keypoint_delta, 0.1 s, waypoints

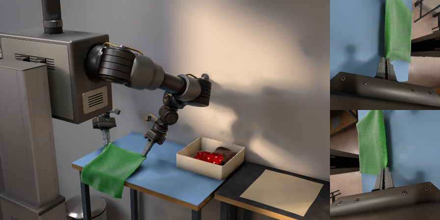R -99 770 1678, -52 85 -5, 40 29 87, 2. L -284 771 1801, 17 85 -50, -64 -29 -71, 3. Base. Camera 1640, 0 32 95, 100 1 0

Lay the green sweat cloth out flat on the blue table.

R528512544509507506515507514 L529513544503506510508506518 B500500500
